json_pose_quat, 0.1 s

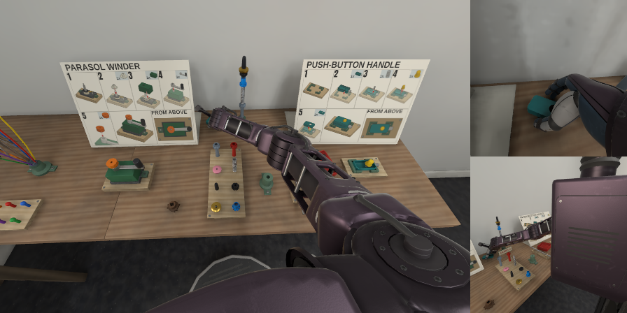R 702 -116 779, 40 36 -84, 67 -74 0, 50, tips 12 8 105, 20 71 105, 5 71 105, -8 34 56, -18 33 50. Base. Head -18 55. Camera 120 -24 1349, 54 -18 -82, -31 -95 0
{"arm": {"position": [0.702, -0.116, 0.779], "rotation": [0.101, -0.896, -0.345, -0.262], "gripper": 0.050, "thumb": [0.012, 0.008, 0.105], "index": [0.020, 0.071, 0.105], "middle": [0.005, 0.071, 0.105], "ring": [-0.008, 0.034, 0.056], "little": [-0.018, 0.033, 0.050]}, "base": [0.000, 0.000, 0.000], "head": [-0.314, 0.961]}

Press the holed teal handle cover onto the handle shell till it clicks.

{"arm": {"position": [0.703, -0.116, 0.779], "gripper": 0.041, "thumb": [0.012, 0.013, 0.105], "index": [0.020, 0.066, 0.105], "middle": [0.005, 0.066, 0.105], "ring": [-0.009, 0.033, 0.055]}, "head": [-0.312, 0.961]}
